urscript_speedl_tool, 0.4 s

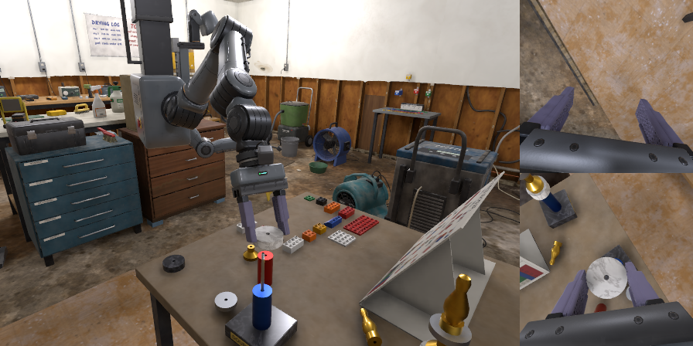R 19 295 494, 19 89 -42, -91 0 -41, 56. L 37 598 1732, 1 100 0, -31 0 -95, 94. Base. Camera 1323, 1 34 94, 100 -1 0

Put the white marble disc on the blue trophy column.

speedl(in_tool([0.017, 0.035, 0.042, 0.00, -0.01, 0.00]), a=5) # right
rq_move(129) # right
speedl(in_tool([0.000, 0.000, 0.000, 0.00, 0.00, 0.00]), a=5) # left
rq_move(0) # left
set_base([0.000, 0.000, 0.000])
